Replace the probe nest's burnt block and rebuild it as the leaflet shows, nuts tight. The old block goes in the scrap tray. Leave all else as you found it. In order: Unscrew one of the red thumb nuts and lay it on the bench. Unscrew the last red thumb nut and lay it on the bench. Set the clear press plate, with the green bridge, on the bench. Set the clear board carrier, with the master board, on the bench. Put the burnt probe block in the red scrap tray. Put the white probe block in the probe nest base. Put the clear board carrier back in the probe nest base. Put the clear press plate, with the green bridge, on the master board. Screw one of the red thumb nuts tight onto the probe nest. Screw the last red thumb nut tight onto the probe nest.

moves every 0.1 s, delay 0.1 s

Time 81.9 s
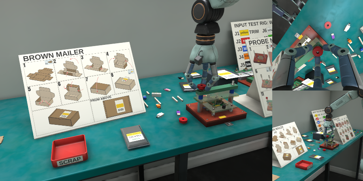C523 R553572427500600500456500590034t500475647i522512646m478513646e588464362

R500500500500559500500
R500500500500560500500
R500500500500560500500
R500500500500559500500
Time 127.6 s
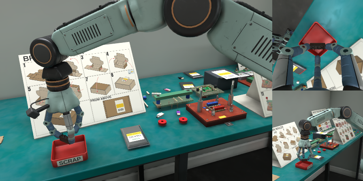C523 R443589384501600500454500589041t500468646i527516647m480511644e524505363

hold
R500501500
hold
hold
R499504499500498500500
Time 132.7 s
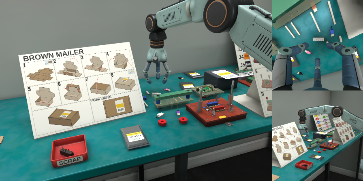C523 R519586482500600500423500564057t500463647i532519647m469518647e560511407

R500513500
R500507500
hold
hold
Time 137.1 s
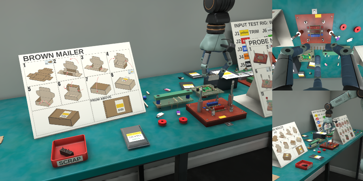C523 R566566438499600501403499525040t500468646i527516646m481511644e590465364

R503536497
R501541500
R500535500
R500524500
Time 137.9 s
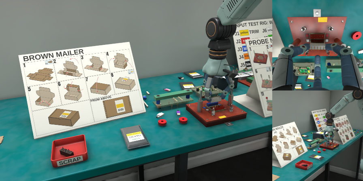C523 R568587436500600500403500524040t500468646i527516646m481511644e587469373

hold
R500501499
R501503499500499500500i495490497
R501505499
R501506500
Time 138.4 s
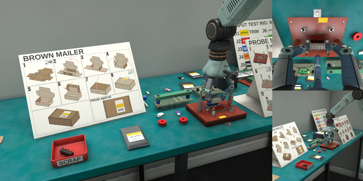C523 R568588436500600500403500523041t500468646i527516646m481511644e587469373

R500505500
R500505500
R500505500
R500505500
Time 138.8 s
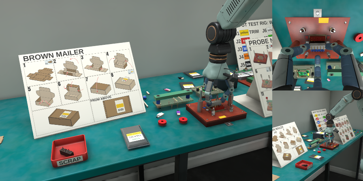C523 R568591436500600500403500523041t500468646i528516646m481511644e587470374

R500505500
R500505500
R500505500
R500505500
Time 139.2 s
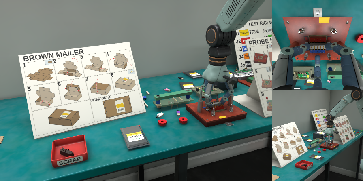C523 R568593436500600500403500523041t500468646i528516646m481511644e587470376

R500504499
hold
R500501500
hold
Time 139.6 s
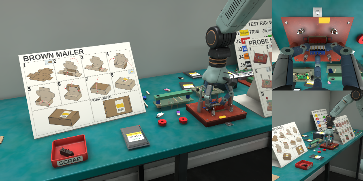C523 R568594436500600500403500523041t500468646i528515646m481511644e586471376

hold
Rt500504499i497496499
R500500500t500499500i499500500
R500499500t500498500i502501500m498501500
R500498500t500496500i504502500m496502500
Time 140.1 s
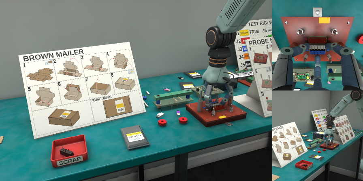C523 R568594436500600500403500523042t500466647i528516646m481511644e586471376

R500493500
R500487500m496502501
R500484500t500501500m493504502
R500484500t500501500m492505502
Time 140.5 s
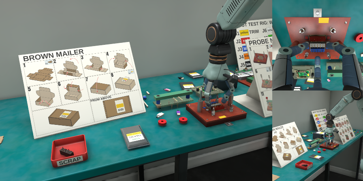C523 R568590436500600500403500523050t500463647i531518646m477513644e587470375

R500489500
R500494500m496503501
hold
R500499500m498501501
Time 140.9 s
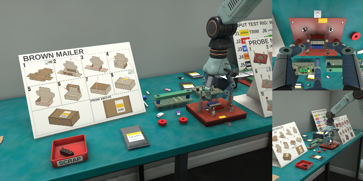C523 R568586436500600500403500523055t500464647i532518646m470518646e588468372

hold
hold
R500494500t500494500i505503500m495503500
R500486500t500482500i515509500m485509500
R500473500t500471500i525515500m475514500
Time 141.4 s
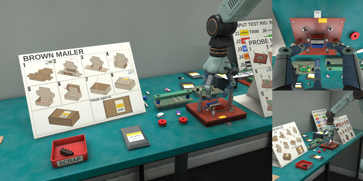C523 R568584436500600500403500523062t500461647i534519646m466520647e588468371

R500463500t500470500i527516500m473515500
R500462502
R501468504500502500500
R502480509500510500500m497502499
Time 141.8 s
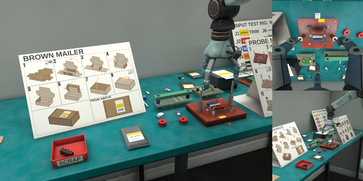C523 R568569436500600500403500524126t500429647i562536647m439535647e590465364

R502491514499521500500
R503500519499535500500
R504505522500547500500
R505509525500553499500
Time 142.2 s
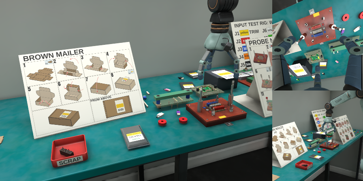C523 R570566443500600500420500560130t500427647i563537647m437536647e590466366

R505511527500554499500
R505513529501554500500
R506513529501554500500
R506512528501554500500
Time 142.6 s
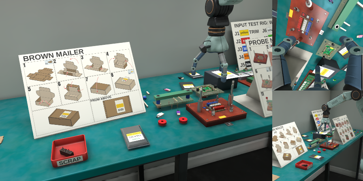C523 R572571455500600500488500599130t500427647i563537647m437536647e588471377

R505512528501553500500
R505512527501554500500
R505512525501554500500
R504510520501553500500
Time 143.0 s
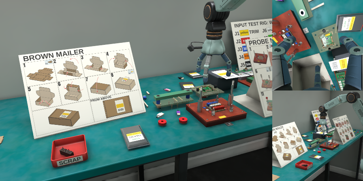C523 R574576467500600499564500577130t500427647i563537647m437536647e587478388

R503510515501550500500
R503513514501531500500
R503516514500511500500
R502518510500502500500
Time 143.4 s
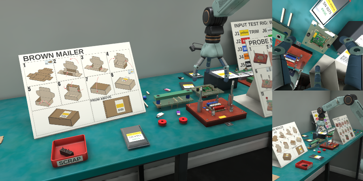C523 R576581474500600500596500529130t500427647i563537647m437536647e587483394

R501517505
R500512502
R500507501
hold
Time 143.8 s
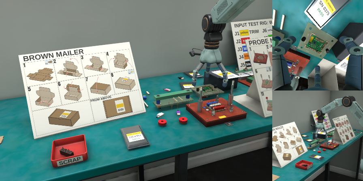C523 R576587476500600500596500528130t500427647i563537647m437536647e587487399

R500501500
hold
hold
R499504500
R499509500
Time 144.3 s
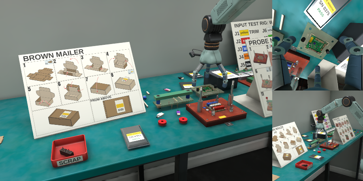C523 R576588476500600500596500528130t500427647i563537647m437536647e587487399

R500515500
R500518500
R500516500
R500511500
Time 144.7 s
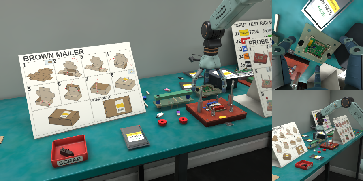C523 R576594476500600500596500528130t500427647i563537647m437536647e587490401

R500507500
R500504500
R500502500
hold
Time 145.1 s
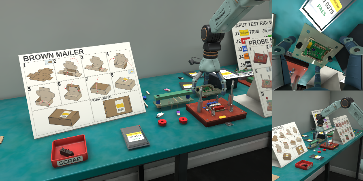C523 R576597476500600500596500528130t500427647i563537647m437536647e586491402

hold
Rt500506500i496497500m504497500
hold
Ri496497500m504497500
Ri496498500m505498500
Rt500496500i495498500m501500500
Rt500499501i497499501m503499501
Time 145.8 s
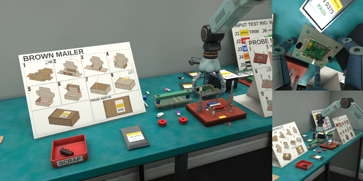C523 R576597476500600500596500528120t500430647i558533646m441534646e586491402

Rt500505501i491495502m509495502
Rt500511502i485492502m516491502
Rt500511501i484491501m517491501
Ri484492501m517492501
hold
Ri484493501
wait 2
R500495500
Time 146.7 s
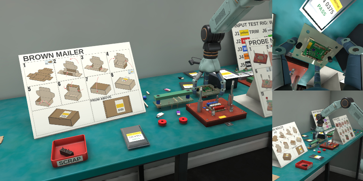C523 R576597476500600500596500528116t500434648i557532647m442532647e586491402

R500488500
R500478498
R499471496500499500500
R498471491500495500500
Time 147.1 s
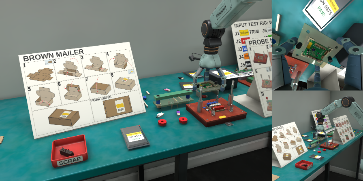C523 R576590476500600500596500529116t500434648i557532647m442532647e587489400

R498476485500489500500
R497479477500475500500
R495479470500462500500
R493478461499454500500i483494501m517493501
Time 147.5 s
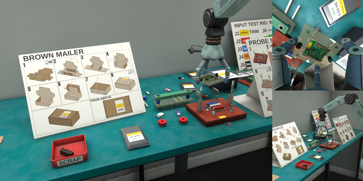C523 R575580468500600501584500554116t500434648i557532647m442532647e587481392

R492476455499450500500
R493475453499450500500
R493476454499451500500
R493482460499455500500
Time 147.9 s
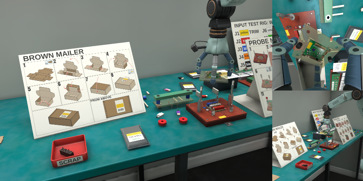C523 R571570449500600501526499597116t500434648i557532647m442532647e589470375

R494488467499460499500
R496496475499472499500
R497504483499484500500m518494501
R499517491
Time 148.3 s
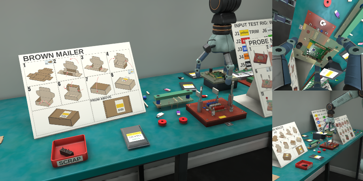C523 R569566435501600501475500597116t500434648i557532647m442532647e591464362

R500528496
R500536498
R500538499500500500500
R500531500
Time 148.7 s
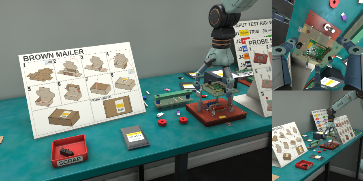C523 R569579434500600500472500596116t500434648i557532647m442532647e590465365

R500522500
R500513500
R500507500
hold
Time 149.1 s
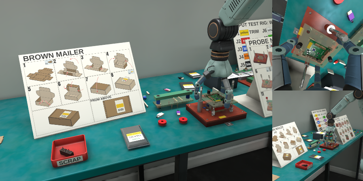C523 R569588434500600500472500596116t500434648i557532647m442533647e588468371

Ri482495501
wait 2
R500501500
R500503500
R500504500
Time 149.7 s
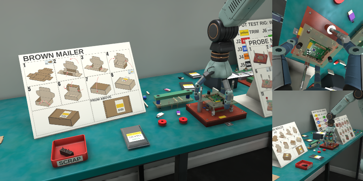C523 R569588434500600500472500596116t500434648i557533647m442533647e588468371

R500505500
R500505500
R500505500
R500505500
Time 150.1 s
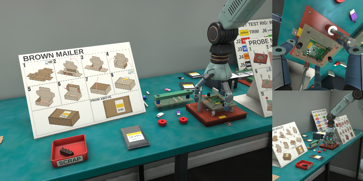C523 R569590434500600500472500596116t500434648i557533647m442533647e587469373

R500505500
R500503500
hold
R500500500
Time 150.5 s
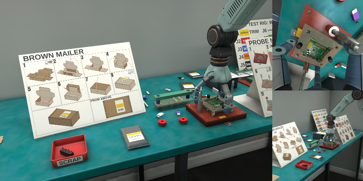C523 R569592434500600500472500596116t500434648i557533647m442533647e587469374

Rm518495501
hold
Rt500504500i491497501m509497501
Rt500499500i500500501m500499500
R500499500t500498500i502501500m498501500
R500498500t500496500i503502500m497502500
R500495500t500496500i503502500m497502500
R500489500
R500485500t500498500
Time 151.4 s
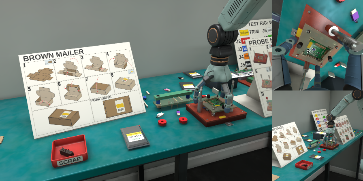C523 R569591434500600500472500596124t500430647i560535647m439535647e587469373

R500483500m499501500
R499485500t500499499i501501499
R500491500
R500496500
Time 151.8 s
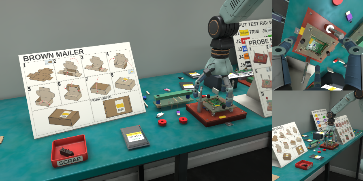C523 R569585433500600500472500596127t500428647i562535647m437536647e588467369

R500498500
hold
hold
hold
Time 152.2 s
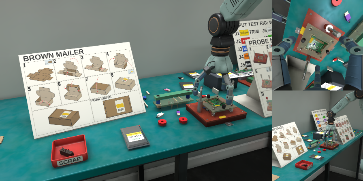C523 R569583434500600500472500596129t500427646i563536646m437536647e589467369

R500493500t500513500i489494500m510495500
R500484500
R500471500t500511500i489494500m510495500
R500462501t500505500i490494500m510494500
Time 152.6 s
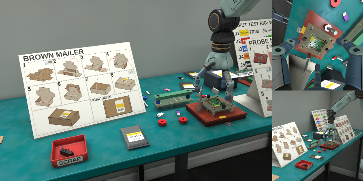C523 R569579433500600500472500596108t500439647i553531646m446532647e589466367

R498464503t500503500i495497500m508495500
R494473509t500504500i495497500m504498500
R486488519t500506500m503498500
R478500529t500499500i494497500m505497500
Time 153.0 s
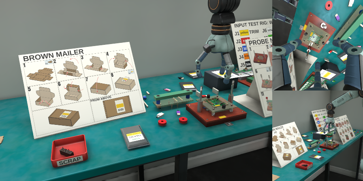C523 R567565436500600500472500596093t500444647i546527646m453527647e591464361

R469510535t500501500i499499500m501499500
R461516536500499501500t500499500i499499500m501499500
R453518527t500506500i494496500m506496500
R449519517t500503500i501501500m499501500
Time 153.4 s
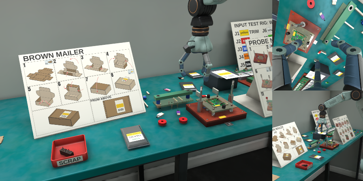C523 R553569451500600499472501596088t500445647i544525646m456525647e584471376

R451521509
R458524504
R473523502
R487520501
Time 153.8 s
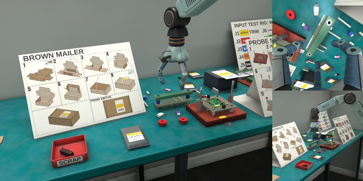C523 R533579454500600499471501596087t500448647i544526646m455526647e574480386

R496514500i501500500
R499508499
R500504499
R500501500
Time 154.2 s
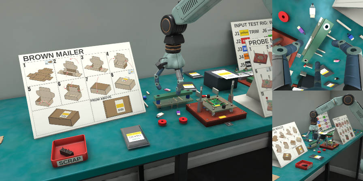C523 R531584454500600500471500596088t500448647i545526646m455526647e571482388

hold
hold
R500506500
R500513500
R500521500
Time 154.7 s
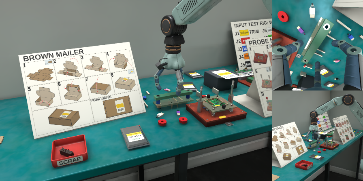C523 R531585454500600500471500596088t500448647i545526646m455526647e571483388

R500526500
R500524500
R500518500
R500511500
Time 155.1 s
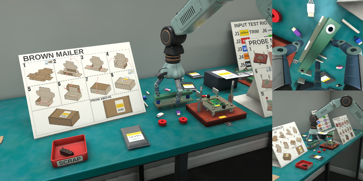C523 R531595455500600500471500596088t500448647i545526646m455526647e569486391

R500506500
hold
hold
hold
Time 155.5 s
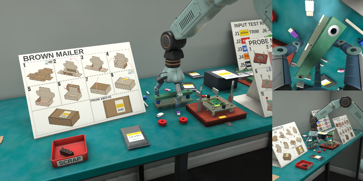C523 R531598454500600500471500596088t500448647i545526646m455526647e569487393

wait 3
Rt500512500i489494500m510494500
hold
Rt500512500i490494500m510494500
Rt500502499i497498499m503498499
Rt500505499i494497499m506496499
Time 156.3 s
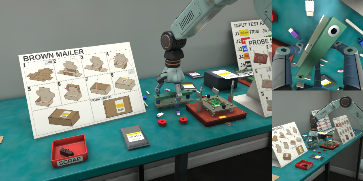C523 R531598454500600500471500596067t500458647i535520647m464521647e569487392

Rt500510498i488493497m512493497
Rt500513497i486491496m514492496
Rt500513497i490492497m510493497
Rt500519496i490490497m509490497
